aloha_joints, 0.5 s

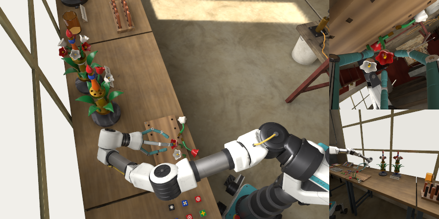R joints 87 29 126 65 -143 -105 111, 143 -560 115, -61 64 -47, -65 -6 76, 54, tips 0 -33 199, 29 17 199, -29 17 200. Torso joints 403. Base. Camera 535 -295 1289, -40 -29 -87, -60 80 1
[1.524, 0.507, 2.194, 1.142, -2.501, -1.840, 1.933, 0.31, 0.000, -0.033, 0.199, 0.029, 0.017, 0.199, -0.029, 0.017, 0.200, 0.403, 0.000, 0.000, 0.000]

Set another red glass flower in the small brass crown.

[1.512, 0.463, 2.212, 1.279, -2.480, -1.737, 1.882, 0.31, 0.000, -0.033, 0.199, 0.029, 0.017, 0.199, -0.029, 0.017, 0.200, 0.403, 0.000, 0.000, 0.000]
